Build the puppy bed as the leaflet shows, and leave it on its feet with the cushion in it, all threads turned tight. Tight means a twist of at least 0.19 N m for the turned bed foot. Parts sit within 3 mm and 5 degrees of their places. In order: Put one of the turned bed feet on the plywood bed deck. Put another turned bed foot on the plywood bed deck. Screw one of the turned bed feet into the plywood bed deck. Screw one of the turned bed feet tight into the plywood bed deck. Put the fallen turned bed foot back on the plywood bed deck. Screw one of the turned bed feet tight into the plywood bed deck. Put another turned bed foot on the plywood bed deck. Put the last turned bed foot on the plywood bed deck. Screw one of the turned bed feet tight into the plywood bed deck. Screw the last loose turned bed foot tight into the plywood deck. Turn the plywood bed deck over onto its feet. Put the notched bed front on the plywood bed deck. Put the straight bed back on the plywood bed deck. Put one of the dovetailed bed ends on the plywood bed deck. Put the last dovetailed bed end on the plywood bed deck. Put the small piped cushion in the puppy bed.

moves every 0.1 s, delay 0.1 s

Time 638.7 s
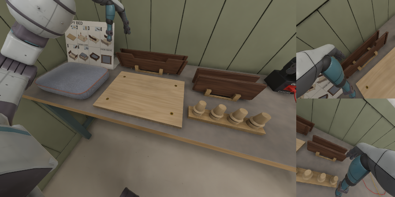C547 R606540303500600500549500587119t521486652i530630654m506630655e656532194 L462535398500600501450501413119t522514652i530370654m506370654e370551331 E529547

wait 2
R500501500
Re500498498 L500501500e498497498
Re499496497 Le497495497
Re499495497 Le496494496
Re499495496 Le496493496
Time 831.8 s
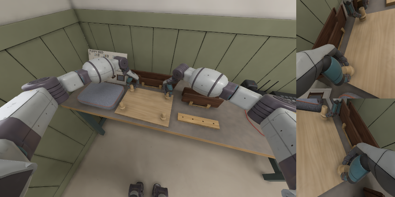C550 R542654395508596472472529592028t521534653i533581654m508584654e624584303 L462655419473596493409472470032t521467653i534417654m508413655e391578326 E505550

R503502499500549499500t505526492i499489497m500487495 L500501496498549501500t502477493m500514495e526498514
R502502499499552499500 L499501496498552501500t502476493i499509497e528498514
R502502499499554499500t505527492m499486495 L498501496498555502500t503475492i499510497e530496515
R502502498499556499500t505528491i498488497 L498501497499557502500e530495515
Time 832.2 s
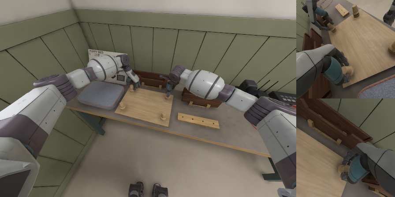C550 R542655395487596474540529587028t521534653i534581654m509584654e621588303 L462655419475596513412472539031t521467653i534417654m508413655e400577331 E505550

R501502497499558499500t505529490m500485494 L497501497499559502500t503473492i498510497m500515495e527489515
R501502497498561499500 L497501498499561502500
R500502497498562500500t504525492i498490497m500487495 L496501499499562502500t501477494i498509498m500512496e520487512
R499502497498563500500t501510498i499496499m500495499e465523509 L496501500500563502500t500491498i500504499m500505498e514488509
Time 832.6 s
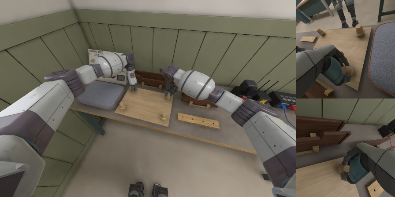C550 R543655395471596496594530517028t521534653i534581654m509584654e611596306 L462655418497596529482471594031t523467653i534417654m508414655e409573336 E505550

R498502497499560500500t500499500i500501500m499500500 L496501500500561502500t499500500i501500500m500499500e507488506
R498502498499541500500m500501500 L497501501500541502500t499501500e504492503
R498502499498517500500t501499500i500501500m500501500 L498501501500517502500t499501500i500499500m500498500
Rt501499500m500501500 Lt499501500i499499500m500498500
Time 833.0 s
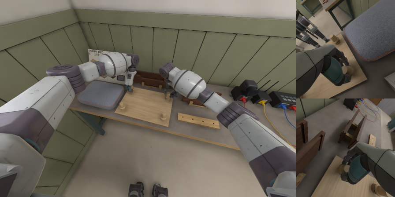C550 R543655395472596509591529471032t521532653i535583655m509586655e601602308 L462655418509596527528471592035t523469653i534415654m508412655e410570337 E505550

Rt501497500i499502500m500502500 Lt499503500i499497500m500497500
Rt500494500i499507500m500507500 Lt499504500i500496500m500497500
R500500500500500500500t500494500i499508500m500505500 Li500496500
Lt500503500
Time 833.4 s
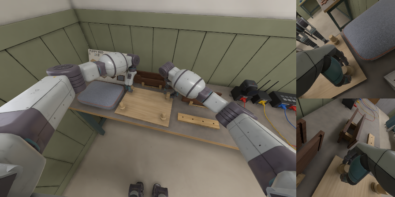C550 R542655395472596509591529471042t521527653i534590655m509591655e601602308 L462655418509596527528471592042t522472653i534411654m508409655e411570337 E505550

Ri500501500m500499500 L499501500t500502500m501500500
hold
Li500499500
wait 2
R500501501500477500500 L501500500501477500500
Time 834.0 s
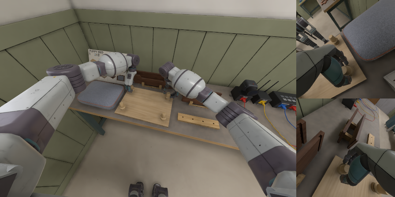C550 R542655395472596509591529471044t521526653i534591655m508590655e601602308 L461655418508596528528471592044t522474653i534410654m509409655e411570337 E505550

R500501502500454500500 L503501500501454501500
R501500503500442500500m501500500e532477495 L503501499500443501500e496509496
R499500503500441501500 L503501500500443500500
R499499503500441501500e530478492 L502500502500442500500
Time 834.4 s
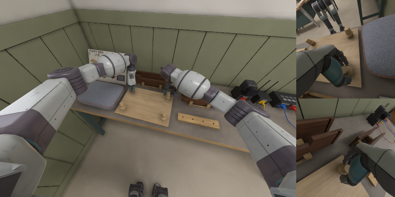C550 R542655395474596488588529539044t521526653i534591655m509590655e611594306 L462655418487595527461470587044t522474653i534410654m509409655e409573336 E505550

R498500501500442501500 L502502501500442499500
R498499502500443501500e525482492 L502500502501443499500e474505489
R497500501500444501500 L500500502501445500500
R497500501501446502500e518482496 L500500503501447500500
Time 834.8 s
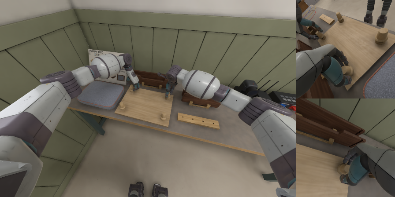C550 R542655395492596472532530590044t521526653i534591655m509590655e621587304 L462655418471595509410470532044t522474653i534410654m509409655e401575332 E505550

R497500500500447502500e515481498 L500500503501448500500
R498499500500450502500 L499500503502450499500
R498500500500452501500 L499501503502453499500e477497488
R498500500500453501500 L499501502501454500500
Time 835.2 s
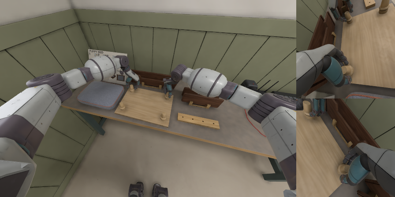C550 R542655395512595473465530589044t521526653i534591655m509590655e624581304 L462656419472595489411470465045t522474653i534410654m509409655e391575327 E505550

R498499499500453501500 L499500502501454500500e485506489
R498501498499453501500 L499502501501454500500e489525485
R499501498499453501500 L497503501501453500500e493529485
R498499499499452501500 L497499502501452501500
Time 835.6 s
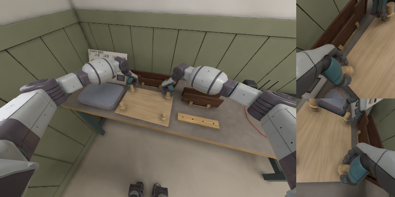C550 R542655394526595486417530547044t521526653i534591655m509591655e622579306 L462656418486595473451470418045t522474653i534410654m509408655e387582322 E505550

R498499498499452501500 L497498501502452502500
R499501497499451500500 L498500499501451502500
R500501497499450500500e481497515 L498501499501450501500
R500500498499447500500 L497500500501447501500
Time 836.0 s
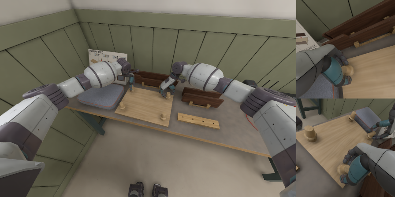C550 R542655395529596506406529483044t521526653i534591655m509591655e616579311 L461655419506595471515470406045t522474653i534410654m509409655e388585321 E505550

R501500498499443500500 L497501499500445502500e516508506
R501501497499442499500 L498501498500443502500
R502500498499442499500t500501500i500499500m500498500e480489516 L499499498500443502500t499499500m500502500
R503500498499442499500t500504500i500495500m500494500 L499500497500442502500t499495500i500504500m500505500
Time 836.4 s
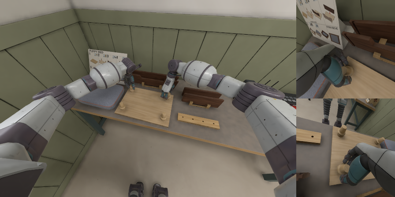C550 R542655394515596525448529420044t521526653i534591655m509590655e608576317 L461655418525595483578470445044t522474653i534409654m509410655e395590323 E505550

R503499500499442499500t500508500i500492500m500491500 L499500497500442502500t500492500i500507500m500508500e532512508
R503501499500441499500t500510500i500490500m500500499 L500501496499442502500t500490500i500510500m500506500
R503500501500444499500t500506499i499497499m500497498e495486508 L502501496499445502500t500501500i500504500m500500499
R503500501500463498500t502515495i498492497m499491496 L502501497499464502500i500504501
